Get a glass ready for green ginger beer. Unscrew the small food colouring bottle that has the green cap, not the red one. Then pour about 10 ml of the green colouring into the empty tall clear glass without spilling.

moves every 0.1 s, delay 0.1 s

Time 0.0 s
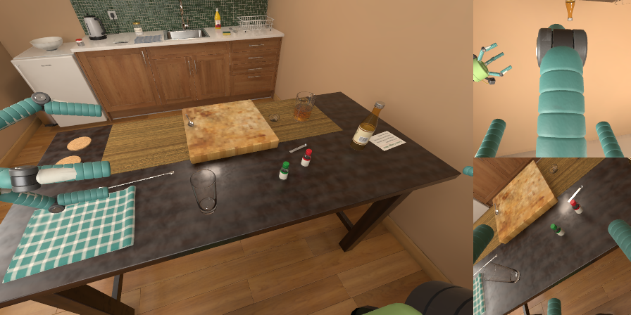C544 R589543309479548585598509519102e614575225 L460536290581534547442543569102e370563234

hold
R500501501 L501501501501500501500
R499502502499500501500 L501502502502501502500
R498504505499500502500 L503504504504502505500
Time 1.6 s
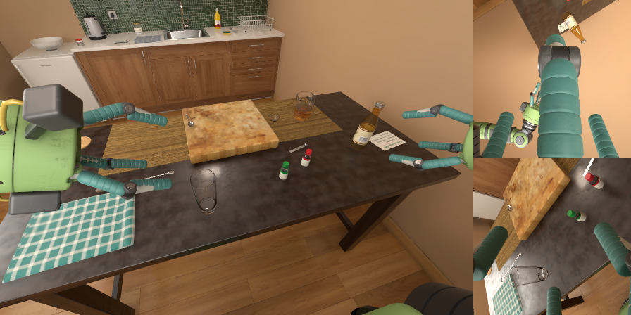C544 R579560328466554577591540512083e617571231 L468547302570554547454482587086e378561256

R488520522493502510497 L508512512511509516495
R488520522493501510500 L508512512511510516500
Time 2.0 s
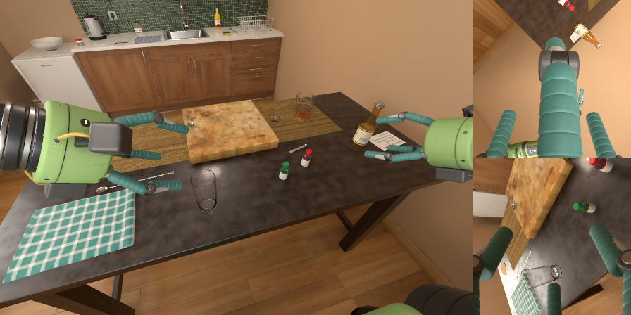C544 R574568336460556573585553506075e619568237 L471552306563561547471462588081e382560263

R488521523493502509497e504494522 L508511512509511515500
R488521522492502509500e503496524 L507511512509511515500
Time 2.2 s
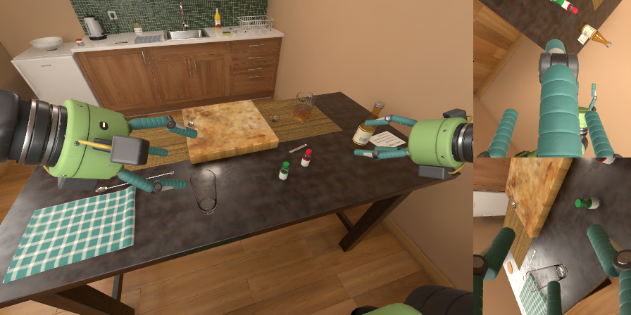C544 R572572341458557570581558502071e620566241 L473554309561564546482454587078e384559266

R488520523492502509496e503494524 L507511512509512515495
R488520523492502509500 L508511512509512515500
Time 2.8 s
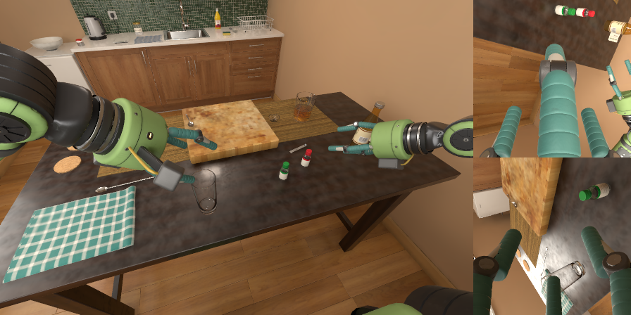C544 R565584354450560563570571489061e621561255 L477561316550574545519440578070e391556275

R489521522492503508500 L508512513506513516494
R490522520492502507497 L509513514506513516500
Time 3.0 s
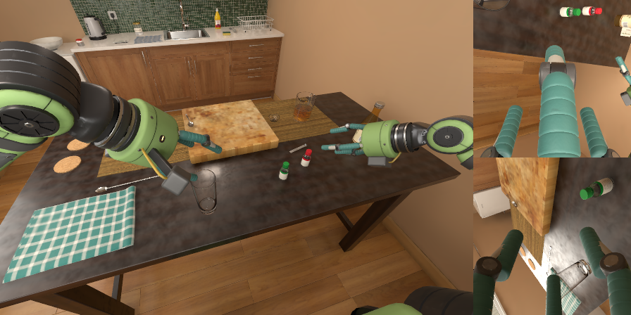C544 R563588358447560560565574484057e621559260 L479563318547577544531439573067e394555277

R490523517493502507496 L509513514505514515497
R492523515494502505500 L510513514504514515500
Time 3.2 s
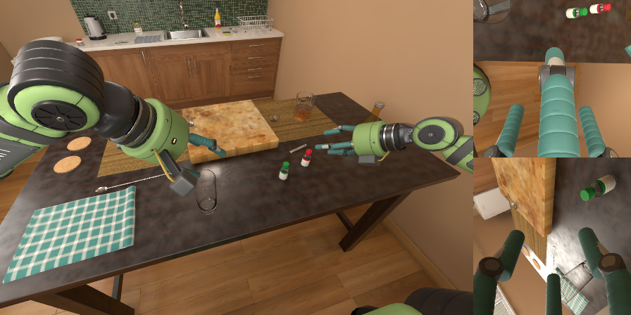C544 R560592362445561557561576478054e620558265 L480565321542580543544440567064e397554280

R493523512495502505500 L509513514504514515497
R494525509495501504500 L509513515504514515500
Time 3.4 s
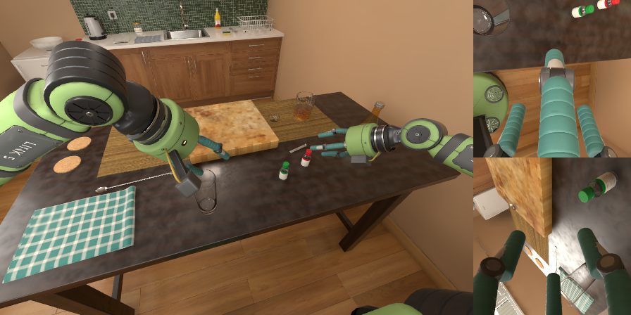C544 R559597365443561555558577475053e619556270 L482568324538583541556444561061e400552282

R495526506496501503500 L509513514504514515497
R495527505497501502500 L509513514503514515500
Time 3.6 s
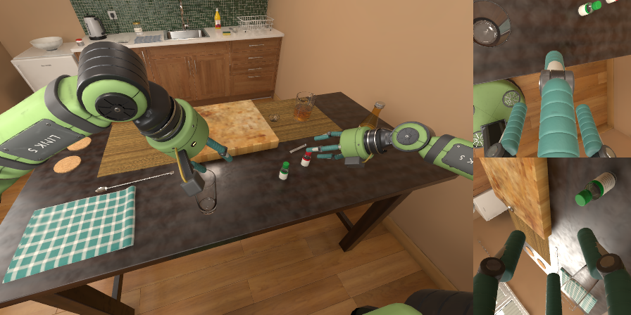C544 R557601367442561554555578471054e618556273 L484570326534585540567448554057e404551285

R496527504498501502500 L509513514502515515497
R496527503498501502500 L509513515502515515500
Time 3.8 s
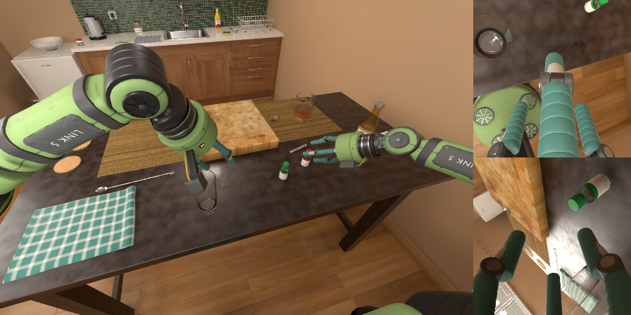C544 R556606368441561553554578469053e618555276 L486573329529588539576455546054e408550287

R496527503498501502500 L510513514502516515497
R496527503497500502500 L510513514501516514500
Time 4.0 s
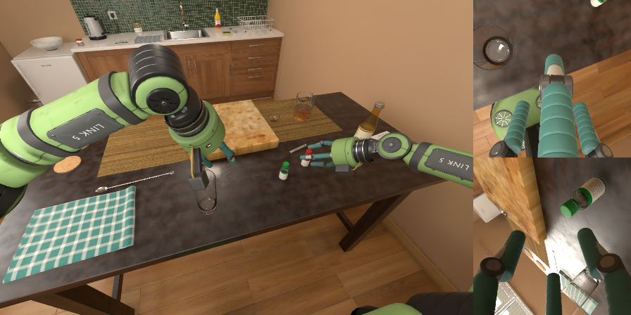C544 R556611369441561552553579468054e617555278 L487576332524590537585462537051e412549289

R497528503 L510513514500516514497
R496528502498500501500 L509513515500516514500
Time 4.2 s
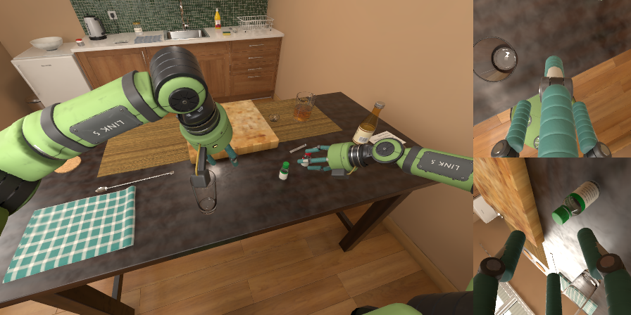C544 R555617369440561551552579466053e615555281 L489578335519592535592471528048e416547291

R496527502498501501500 L509512514500516514497
R497524503498501502500 L509512514499516513500
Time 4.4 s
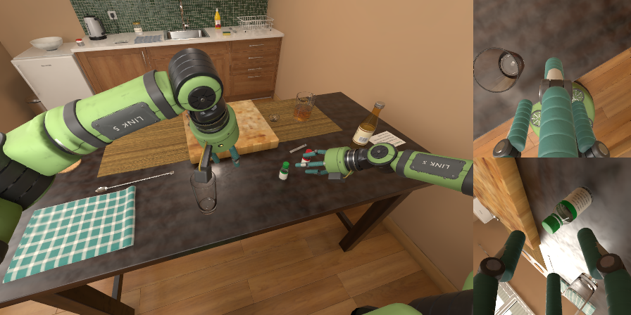C544 R554622370439561550551579466053e614556284 L491581338514593533596479518045e421546292

R497521502498501502500 L509513514499516513500
R498518502 L509512513499515512500
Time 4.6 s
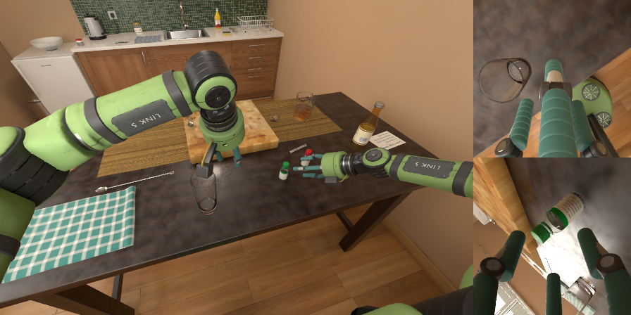C544 R553627370439562550550579464053e613557286 L493583340509595531599488507042e426545293

R498515502498500501500 L508511512499514511497
R498511501 L506508509498511508500
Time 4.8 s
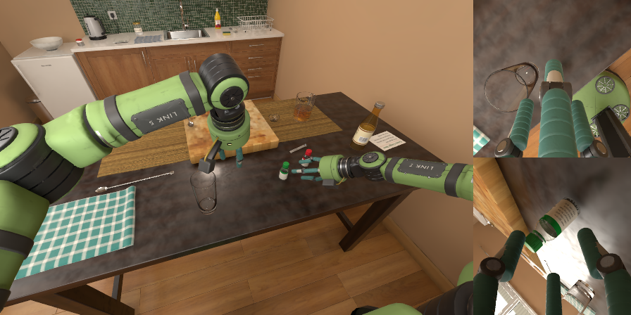C544 R553630371439561550549579463054e612558288 L494585343504595530600497497042e431545294

R499507501 L504505506499507506500
R499503500 L502503503500504503500
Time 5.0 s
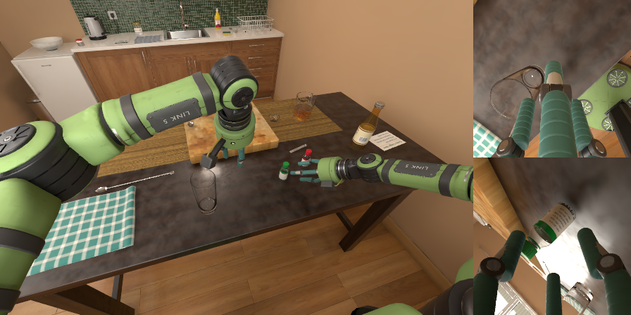C544 R553633371438562548549579462054e611559289 L495587345500596528599503489039e435544295

R499501500
hold
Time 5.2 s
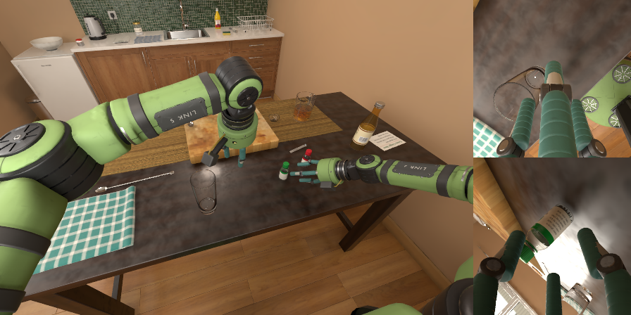C544 R552634371438562548549579462054e610559290 L496588346499596528599505486039e437544295

hold
hold
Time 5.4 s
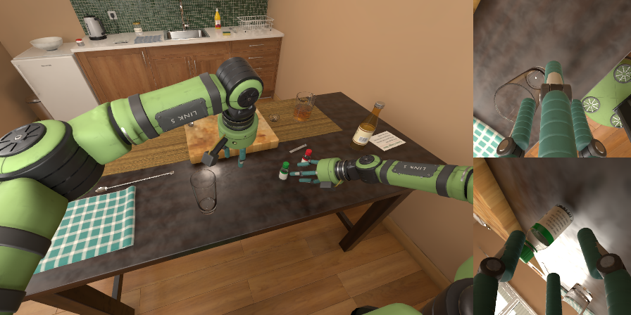C544 R552634371438562548549579462053e610559290 L496588346499596528599506485039e437544295

R499501501
R497503502
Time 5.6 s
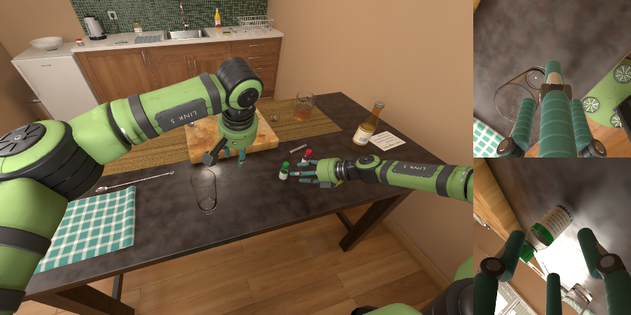C544 R552634371438562548549579462054e610559290 L496588346499596528599505486039e437544295

R494506505
R492508507500500500497
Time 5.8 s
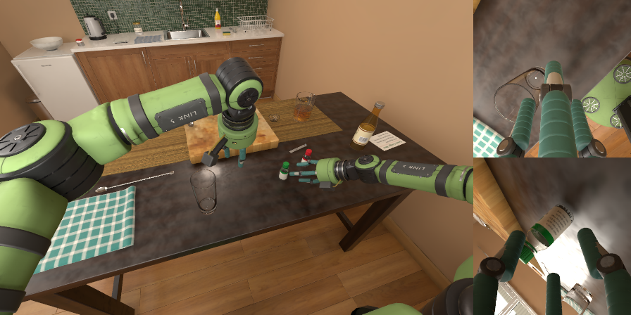C544 R552634371438562548549579462053e610560290 L496588346499596528599505486039e437544295

R489511509
R487513510500501500497
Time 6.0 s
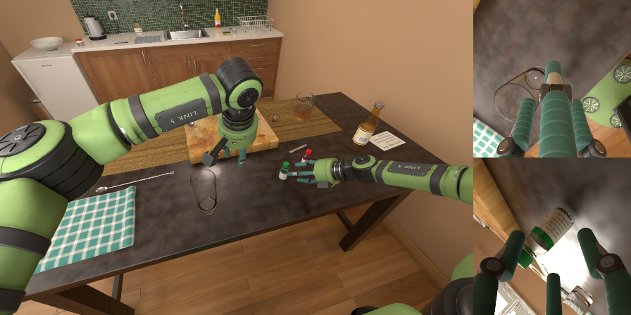C544 R550636373438562548549579462052e609561292 L496588346499596528599505486039e437544295

R487513509
R489511508
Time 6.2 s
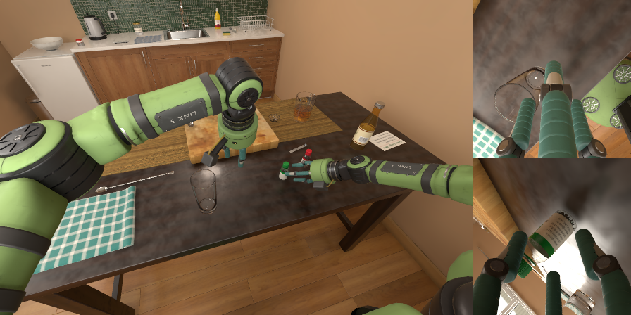C544 R548638374438562548548579462050e607562295 L496588346499596528599505486039e437544295

R492507506
R495505504
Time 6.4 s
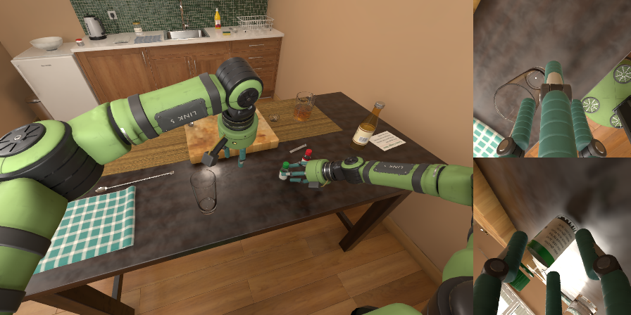C544 R546640376438562549548579461050e605564297 L496588346499596528599505486039e437544295

hold
hold
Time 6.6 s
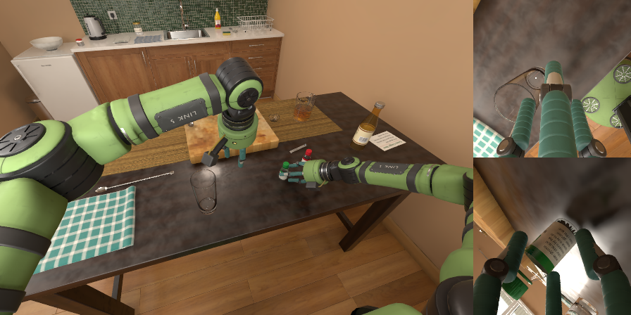C544 R545641377438562549548579462050e604565298 L496588346499596528599505486039e437544295

hold
R499501500500500500482
